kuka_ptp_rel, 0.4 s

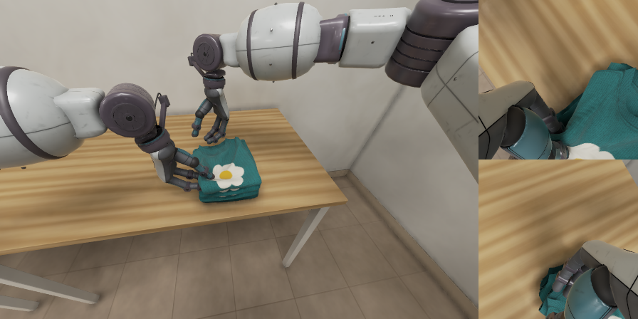R joints 142 27 -105 90 110 -81 123, 758 29 930, -31 60 -74, 32 -67 -67, 35, tips 21 30 153, 30 86 155, 6 86 155. L joints 136 49 -100 126 100 -70 160, 585 30 889, -6 -78 -62, -5 -62 79, 0, tips 22 -44 154, 31 -64 156, 6 -62 154. Torso joints 293. Base. Head -10 42. Camera 257 -15 1249, 73 -13 -67, -17 -98 0

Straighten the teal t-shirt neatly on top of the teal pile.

R: PTP_REL {A1 -1.99, A2 -2.05, A3 2.21, A4 -5.99, A5 0.44, A6 -3.66, A7 -17.79}
R: GRIP(36.1)
L: PTP_REL {A1 0.06, A2 -0.01, A3 0.04, A4 0.00, A5 0.06, A6 -0.05, A7 0.01}
